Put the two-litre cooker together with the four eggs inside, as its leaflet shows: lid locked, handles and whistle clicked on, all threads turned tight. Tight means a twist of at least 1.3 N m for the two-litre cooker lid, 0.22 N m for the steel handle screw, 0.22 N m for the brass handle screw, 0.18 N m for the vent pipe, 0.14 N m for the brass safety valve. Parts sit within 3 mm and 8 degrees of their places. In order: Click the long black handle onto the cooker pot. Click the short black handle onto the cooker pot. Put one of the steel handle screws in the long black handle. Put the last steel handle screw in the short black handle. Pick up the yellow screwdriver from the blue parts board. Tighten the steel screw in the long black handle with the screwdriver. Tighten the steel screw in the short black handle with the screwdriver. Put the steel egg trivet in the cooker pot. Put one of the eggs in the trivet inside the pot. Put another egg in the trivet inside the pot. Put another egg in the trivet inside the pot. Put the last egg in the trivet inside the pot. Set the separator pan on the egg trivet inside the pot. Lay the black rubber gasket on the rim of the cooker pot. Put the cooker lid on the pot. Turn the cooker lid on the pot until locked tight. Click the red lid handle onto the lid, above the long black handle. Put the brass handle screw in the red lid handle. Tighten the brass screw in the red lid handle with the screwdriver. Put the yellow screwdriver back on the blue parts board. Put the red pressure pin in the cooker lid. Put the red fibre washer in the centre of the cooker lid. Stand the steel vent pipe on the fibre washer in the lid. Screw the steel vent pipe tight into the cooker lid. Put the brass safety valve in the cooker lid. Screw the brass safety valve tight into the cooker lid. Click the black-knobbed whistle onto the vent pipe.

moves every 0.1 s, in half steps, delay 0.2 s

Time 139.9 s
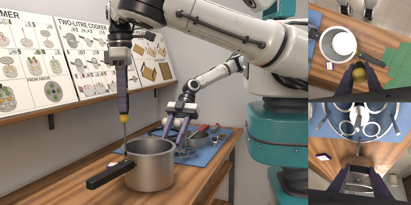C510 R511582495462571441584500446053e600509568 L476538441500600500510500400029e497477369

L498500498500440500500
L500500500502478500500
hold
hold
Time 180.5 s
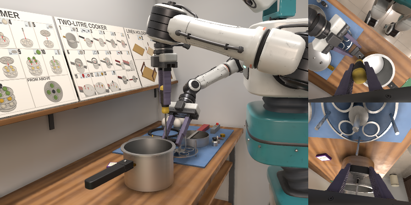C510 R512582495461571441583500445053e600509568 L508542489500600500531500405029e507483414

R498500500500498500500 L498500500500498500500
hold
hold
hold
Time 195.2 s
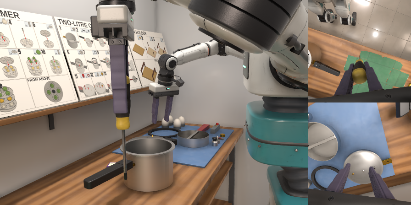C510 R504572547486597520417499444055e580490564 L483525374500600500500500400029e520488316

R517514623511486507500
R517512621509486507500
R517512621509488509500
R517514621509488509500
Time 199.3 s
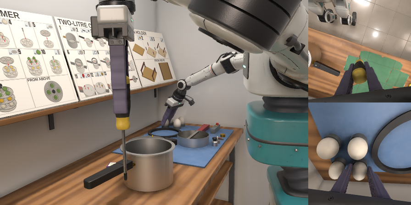C510 R512597635461587530440500420042e588509567 L483525374500600500500500400029e520488316

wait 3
R500490498
R502478498
R507460495
R513444490
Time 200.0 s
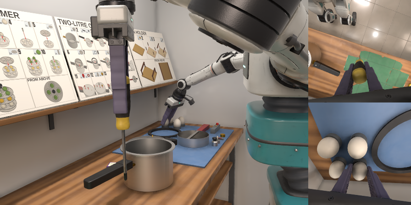C510 R512596635461587530440500420041e589509567 L483526374500600500500500400029e520488316

R520434481
R524430470498496500500
R517438451498488500500
R509454430500478500500
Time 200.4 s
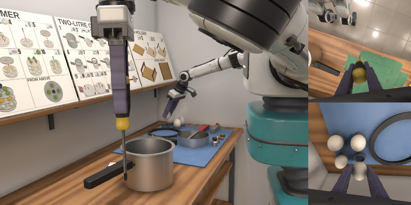C510 R515583632461587530440500420041e598504568 L483526374500600500500500400029e520488316

R493468404500466500500
R482480383498458500500
R476484372498452500500
R478486368498450500500
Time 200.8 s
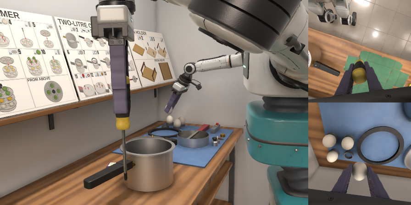C510 R516574615455587522456500410041e612504567 L483525374500600500500500400029e520488316

R477488366498448500500
R477488364498448500500
R477488364498450500500
R479488364498450500500
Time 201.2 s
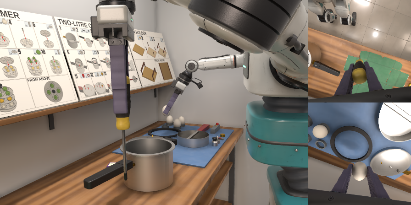C510 R511571586450587504492500400041e617506566 L483525374500600500500500400029e520488316

R479488366498448500500
R480486368498448500500
R482486367498450500500
R482486367498452500500e446478505 Le500502500
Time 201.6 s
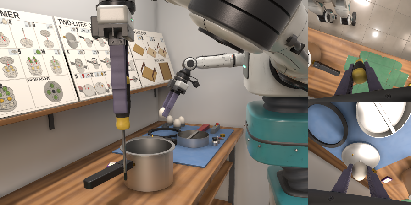C510 R506568557452587486529500404041e615505567 L483525374500600500500500400029e520488316

R484486367498450500500
R482484371500450500500
R486488369500450498500
R484486369498452500500e412474490
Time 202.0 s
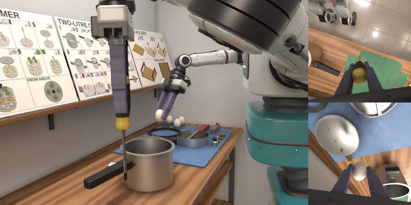C510 R503565528461587469562500422041e604501568 L483525374500600500500500400029e520489316

R484486371498452500500e407472483
R484488373498450500500e399476474
R484492373498450500500e394486464
R486494373498452502500e397486456
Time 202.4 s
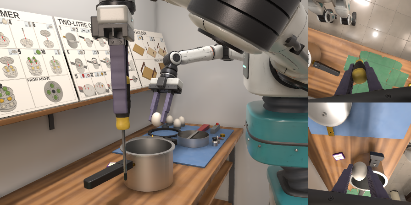C510 R499562500476587457587499450041e584495566 L483526374500600500500500400029e520489316

R486496373498452502500
R485498377500452502500
R487504391500458500500
R492508410498466500500e429508439
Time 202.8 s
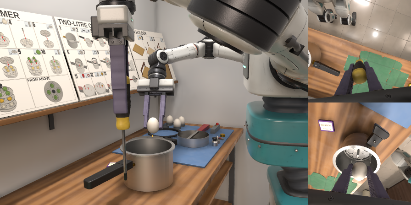C510 R496561472493587450599500485041e560492556 L483525374500600500500500400029e520489316

R494510440498476502500
R495510466498488502500
hold
R500502498
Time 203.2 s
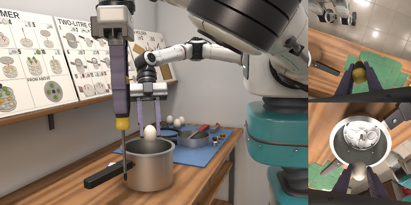C510 R494563455505587450600499509041e544494542 L483526374500600500500500400029e520489316

R500500500500500500500
hold
hold
R500502502
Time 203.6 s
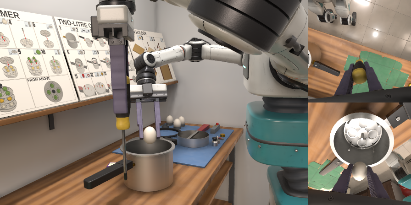C510 R494563454505586450600500510041e542495541 L483525374500600500500500400029e520489316

R499506504
R499514504
R499522504
R498530502
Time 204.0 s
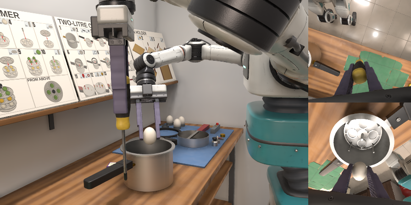C510 R494564454505586450600500510041e542495541 L483525374500600500500500400029e520489316

R498534502
R500538500e495512497
R500540500
R500548500
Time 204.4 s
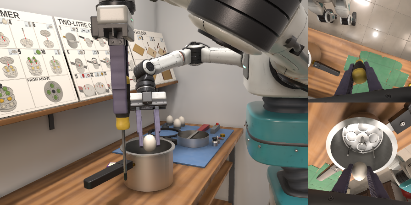C510 R494571455505586450600499510041e542499541 L483525374500600500500500400029e520489316

R500554500
R500556500
R500556500
R500554500e495524493
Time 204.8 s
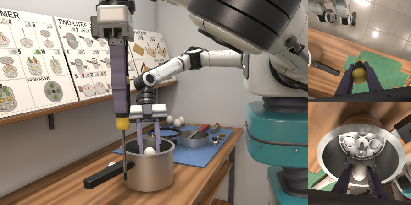C510 R493582455505586450600499510041e541503540 L483526374500600500500500400029e520489316

R502550500e495518493
R500540500
R500528500
R500516500
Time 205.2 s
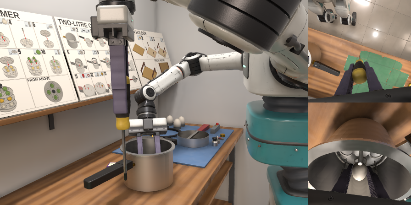C510 R494594455505586450600499510041e540509539 L483526374500600500500500400029e520488316

R500508500
R498502500502500502500
hold
hold
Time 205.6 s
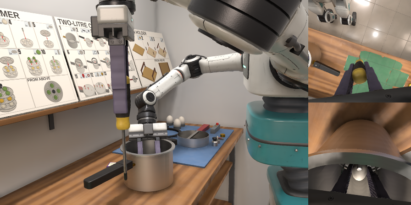C510 R494597455505586450600500510041e540512538 L483525374500600500500500400029e520489316

R500502500
hold
R500502500500500500510
hold
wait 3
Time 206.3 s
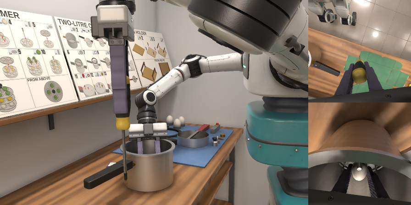C510 R493597455505587451600500510045e539511538 L483525374500600500500500400029e520489316

hold
R500490500
R500478500
R500462500
R502450500
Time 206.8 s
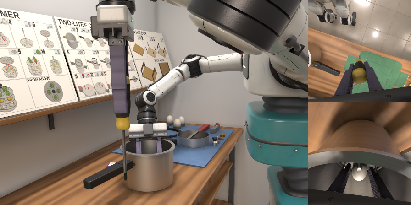C510 R493596455505587451600500510051e540511538 L483526374500600500500500400029e520489316

R500438502e505466509
R500432502e507462509
R500428502e507460507
R503428506500502498500e512462511
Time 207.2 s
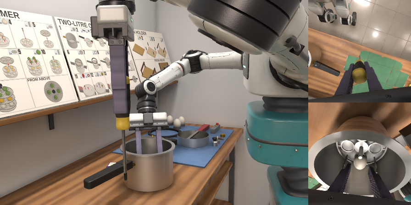C510 R494586455505587451600500510051e541506540 L483526374500600500500500400029e520489316

R505434522498512498500e528466526
R510444545498520500500e544468540
R520464574500532500500e571476561
R524482598500542500500e592484570
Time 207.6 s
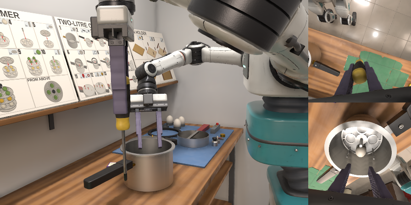C510 R494571457503587450600500506051e544497543 L483526374500600500500500400029e520489316

R528494611498548498500e609492570
R528498617498550498504
R527502619500550500500
R525506622502550500500
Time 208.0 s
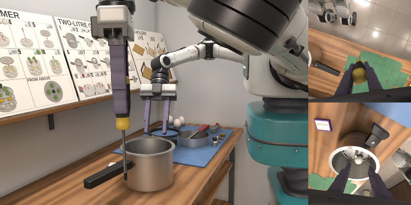C510 R499565477487586451597500476051e564493558 L483525374500600500500500400029e520489316

R525508622500550498500
R525510622500550498500
R525514624500550500500
R523514624502550500500
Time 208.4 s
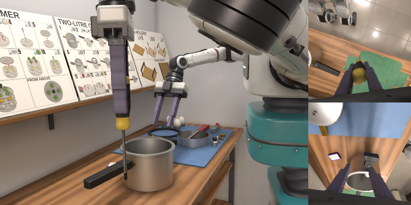C510 R505566503469586459581500441055e590498567 L483526374500600500500500400029e520489316

R523514624502550498500
R522514626500550500500
R522516626500550500500
R522516626502550500500
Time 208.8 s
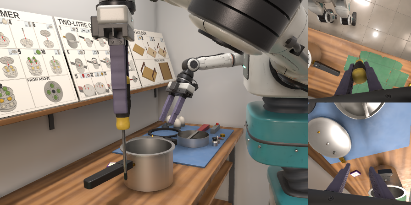C510 R510569530456586473553500415055e612504567 L483525374500600500500500400029e520489316

R522514626502550500500e542516486
R524514628500550500500e533518489 Le502494500
R522514628500550500500e521514491
R522514628502550500500
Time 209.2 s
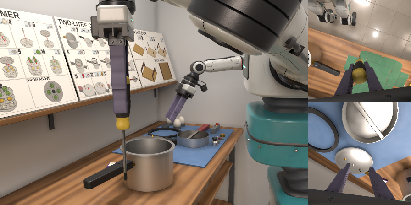C510 R515572558449586491517500402055e624508564 L483526374500600500500500400029e520489316

R522514628502550500500
R522514626502550500500
R520514627502550502500
R520514628502550502500
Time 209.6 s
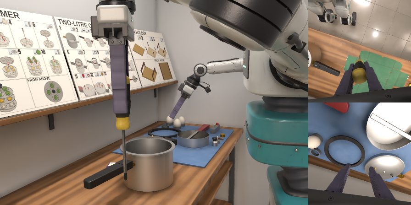C510 R520575586449586510480499402055e627510563 L483526374500600500500500400029e520488316

R520512628502550500500
R518512627502550500500
R515514623502548500500
R510516616502542500500
